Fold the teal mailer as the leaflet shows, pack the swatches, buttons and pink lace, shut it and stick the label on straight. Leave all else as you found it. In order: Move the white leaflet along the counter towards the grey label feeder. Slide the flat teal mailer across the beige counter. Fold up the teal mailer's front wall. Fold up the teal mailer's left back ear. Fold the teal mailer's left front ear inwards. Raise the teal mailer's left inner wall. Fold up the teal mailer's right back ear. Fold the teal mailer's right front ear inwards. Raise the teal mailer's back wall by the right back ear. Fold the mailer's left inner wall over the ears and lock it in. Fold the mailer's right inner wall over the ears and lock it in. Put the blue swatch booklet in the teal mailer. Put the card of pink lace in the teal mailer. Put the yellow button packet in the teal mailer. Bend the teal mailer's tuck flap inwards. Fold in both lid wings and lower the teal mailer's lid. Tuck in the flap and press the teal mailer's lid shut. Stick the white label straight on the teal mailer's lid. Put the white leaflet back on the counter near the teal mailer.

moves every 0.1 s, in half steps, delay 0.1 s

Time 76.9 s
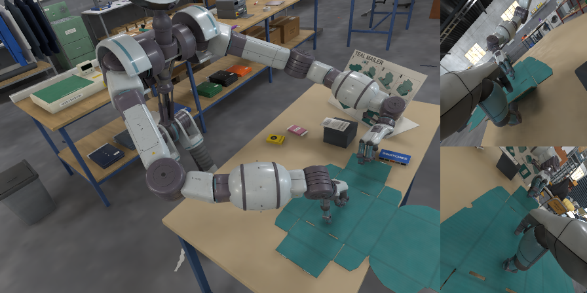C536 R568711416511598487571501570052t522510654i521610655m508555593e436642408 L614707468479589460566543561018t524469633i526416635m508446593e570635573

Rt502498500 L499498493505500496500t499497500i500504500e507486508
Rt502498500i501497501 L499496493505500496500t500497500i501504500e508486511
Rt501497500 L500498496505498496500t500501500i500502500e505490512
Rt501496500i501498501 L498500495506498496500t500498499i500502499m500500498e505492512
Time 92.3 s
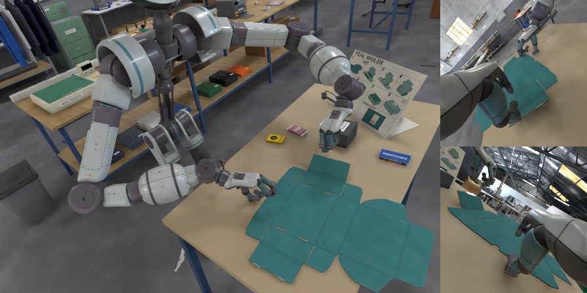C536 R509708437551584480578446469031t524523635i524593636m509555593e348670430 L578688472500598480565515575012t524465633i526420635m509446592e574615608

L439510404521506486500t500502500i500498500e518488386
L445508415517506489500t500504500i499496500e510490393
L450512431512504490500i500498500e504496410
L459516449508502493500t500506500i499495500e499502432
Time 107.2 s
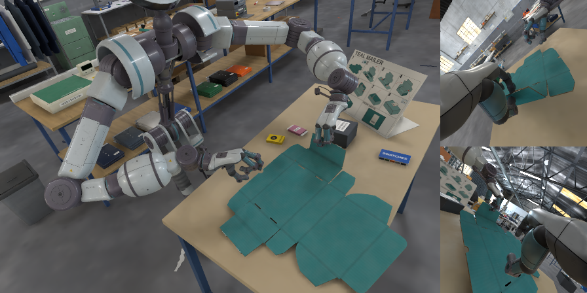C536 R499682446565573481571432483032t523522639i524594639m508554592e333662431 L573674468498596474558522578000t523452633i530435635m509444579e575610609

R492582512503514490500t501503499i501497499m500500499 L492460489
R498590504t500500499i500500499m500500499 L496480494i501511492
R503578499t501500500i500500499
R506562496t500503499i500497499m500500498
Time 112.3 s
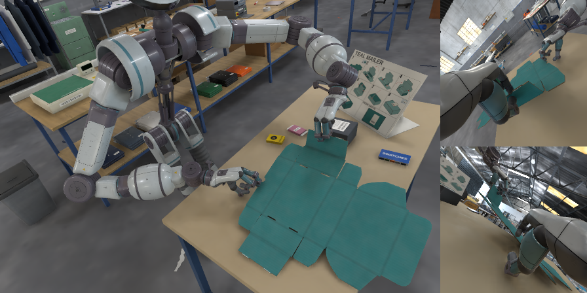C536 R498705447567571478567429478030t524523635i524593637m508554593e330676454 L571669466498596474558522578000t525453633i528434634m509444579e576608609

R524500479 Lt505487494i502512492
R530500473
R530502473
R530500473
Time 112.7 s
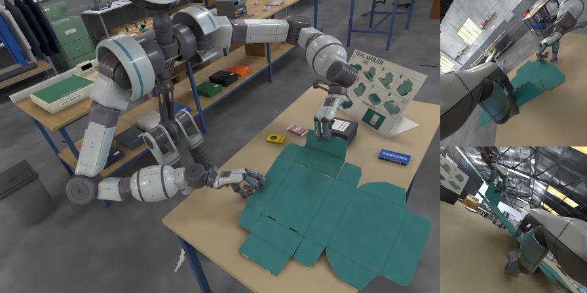C536 R503705443567571478567429478030t524523635i524593637m508554593e336677450 L571669466498596474558522578000t526453633i529434635m509444579e576608609

R530498473
R529498474
R525500477e526498475
R515500488e516498481
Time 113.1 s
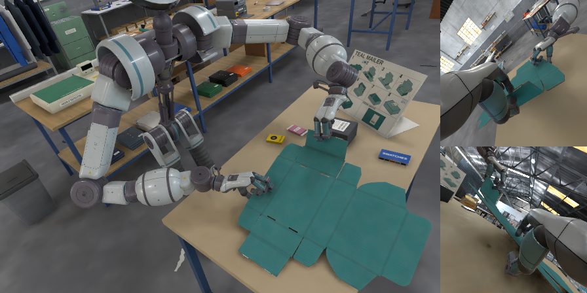C536 R509705437567571478567429478030t524523635i524593637m508554593e341678446 L571669466498596474558522578000t526452633i529434635m509444579e576608609

Re504498493
hold
hold
hold
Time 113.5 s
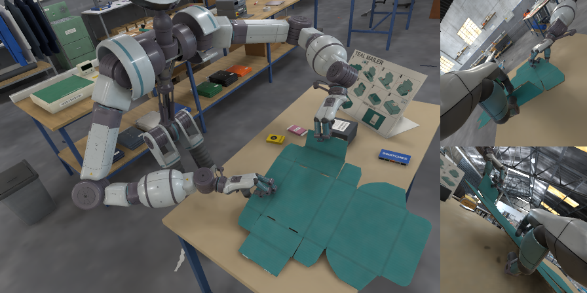C536 R511705436567571478567429478030t524523635i524593637m508554593e343677444 L571669466498596474558522578000t526452633i529434635m509444579e576608609

hold
R501500498
hold
hold
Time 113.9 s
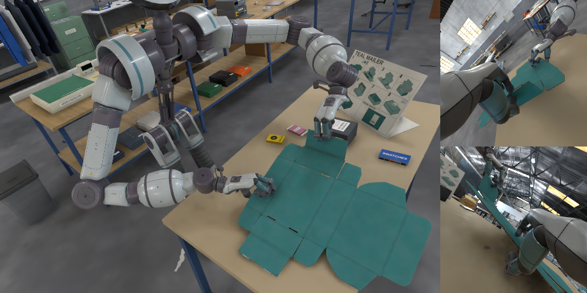C536 R511705436567571478567429478030t524523635i524593637m508554593e343677444 L571669466498596474558522578000t526452633i529434635m509444579e576608609

hold
hold
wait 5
R500498500498500495500
R500496500497500492500 L502502501
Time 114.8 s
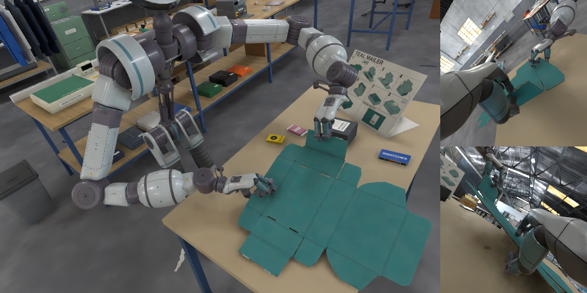C536 R511705436567571478567429478030t524523635i524593637m508554593e343677444 L571669466498596474558522578000t526452633i529434635m509444579e576608609

R500496500497500489500 L504518505
R498494499495500488500 L509534509
R500498500497500489500 L511546514
R501496498498500490500 L512546515t504488495i502513491e497512505
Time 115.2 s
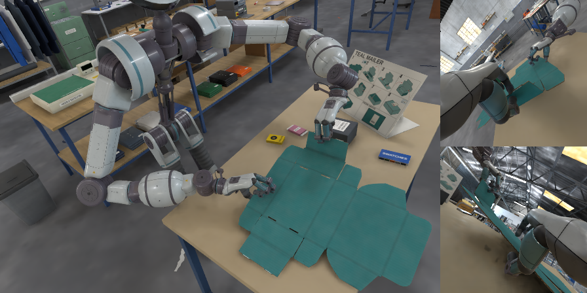C536 R511704435573564477561423480030t524523635i524593637m508554593e341684458 L573674468498596474558522578000t526452633i529434635m509444579e575611610

L512550515e496512503
L511548513e495516502
R501498498498502499500 L511544510t504487494i503512492e495516502
L508544511e496516500
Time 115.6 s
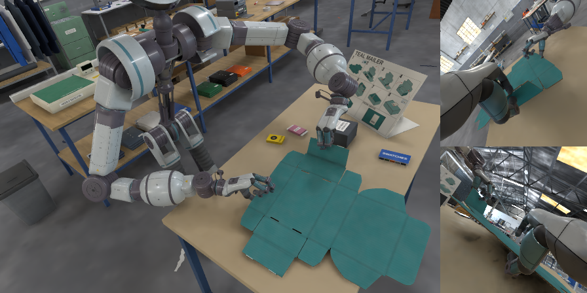C536 R511703435575562476559421480030t524523635i524593637m508554593e341687463 L575684471498596474558522578000t526453633i528435634m509444579e574614610

R499500502500500500500 L507538508e497514501
L507532508
Rt500499499 L504522505
R501498498 L502504501
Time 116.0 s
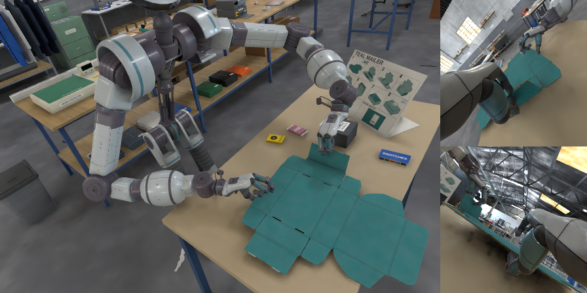C536 R511704436575562476559421480030t524523635i524593637m508554593e341687463 L577692473498596474558522578000t526453633i528434634m509444579e573617610

hold
hold
L496480495
Rt500501500 L491460491
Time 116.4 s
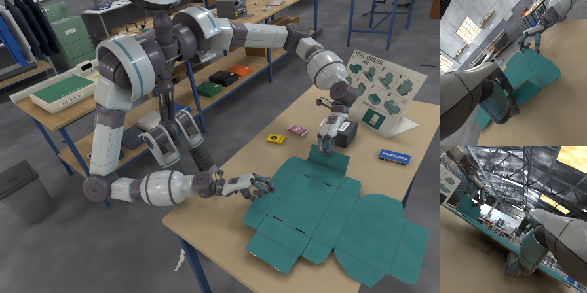C536 R511704435575562476559421480031t524522634i524593637m508554593e341687463 L577692473498597474558522578000t526453633i528434634m509444579e573617610

L489450487
L489450487
L489448486e507476495
L489448486e508474493
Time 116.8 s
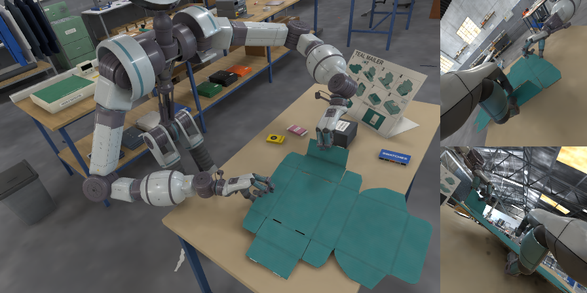C536 R511704435575562476558421480030t524523634i524593637m508554593e341687463 L574682470498597474558522578000t526453633i528434634m509444579e574614610

L489454487e505480494
L491464491e505486496
L496478494
hold
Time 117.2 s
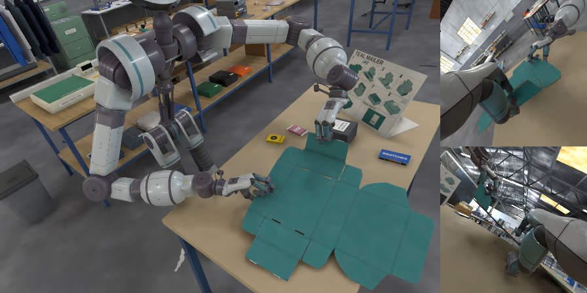C536 R511704435575562476559421480030t524523634i524593637m508554593e341687463 L572672467499596474558522578000t526453633i528434634m509444579e575609609

L500500500
hold
L499502502
L501512503
R501500498 L504524505
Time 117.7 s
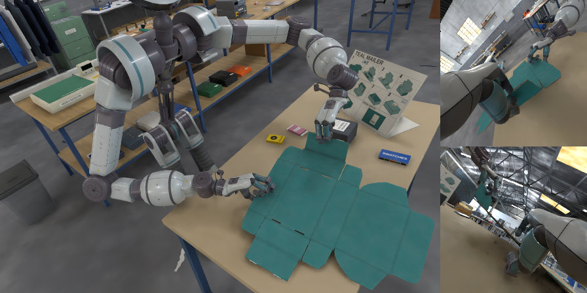C536 R511704435575562476559421480030t524523634i524593637m508554593e341687463 L572673468498596474558522578000t526453633i528435634m509444579e575609609

R509500491 L507528508
R519500485 L507524508
R521502481 L504516505
R517502484
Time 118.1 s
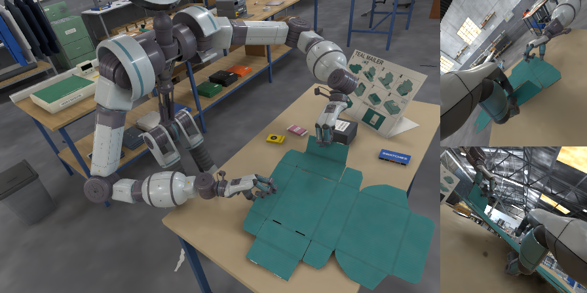C536 R514704433575562476559421480030t524523634i524593637m508554593e343687461 L574678469498596474558522578000t526453633i528435634m509444579e575611610

R510500489
hold
Lt503488494i503512491
hold
hold
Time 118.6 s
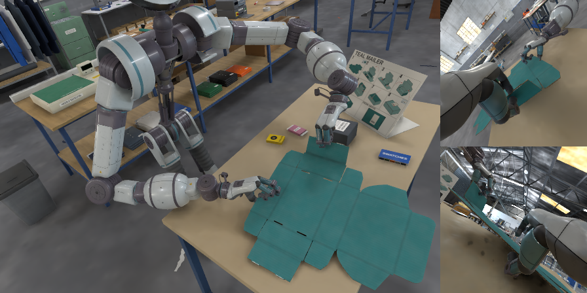C536 R515704431575562476559421480030t524523634i524593637m508554593e346687459 L574678469498596474558522578000t526453633i528435634m509444579e575612610

hold
L504520505
L508538511
L510550516e495514504
L511548514
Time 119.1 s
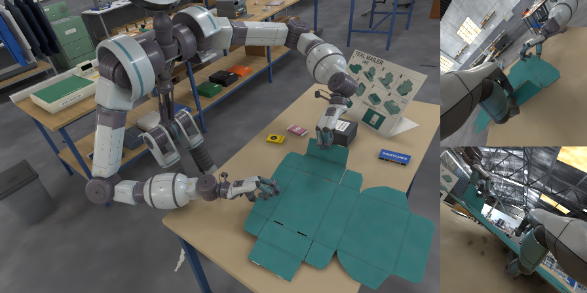C536 R515704431575562476559421480030t524523634i524593637m508554593e346687459 L574683470498597474558522578000t526453633i528435634m509444579e574614610

L511550514
L507550513t502491496i502509494
L509538509t501497499i501503498
Rt500500501 L506524505t500501500i500499500
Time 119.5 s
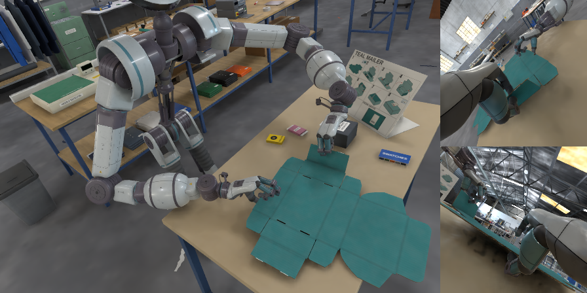C536 R515704431575562476559421480030t524523634i524593637m508554593e346687459 L576693473498596474558522578000t526453633i528434634m509444579e573618611

L503512504
L501508503
L501504503
L501504503t500501500i500499500
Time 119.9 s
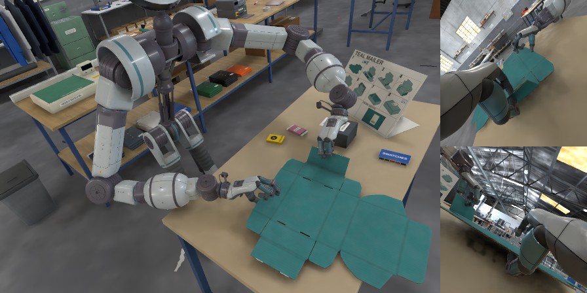C536 R515704431575562476559421480031t524523635i524593637m508554593e346687459 L577697474498596474558522578000t526455634i528433634m509444579e572619611

L504504502t500505500i499495500m500500501
Rt500500499 L504502502t499502499m500501504
L503496504t499504499i499494500m500501505
L505490507t499502499i500498500m500501506
